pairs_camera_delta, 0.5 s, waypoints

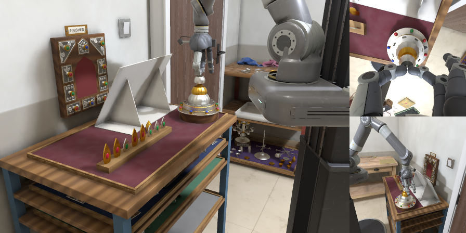R 111 -188 1344, 0 94 33, 32 -31 90, 0, tips 0 -14 158, 30 95 176, 0 10 161, -30 103 173. Base. Camera 486, 0 -94 -34

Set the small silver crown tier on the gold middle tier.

position x=-1 y=+16 z=+6 grip=+1 thumb thumb_x=+0 thumb_y=+12 thumb_z=-7 middle middle_x=+0 middle_y=-19 middle_z=-12 ring ring_x=+0 ring_y=+6 ring_z=-4 | base forward=+0 left=+0 turn_left=+0.0
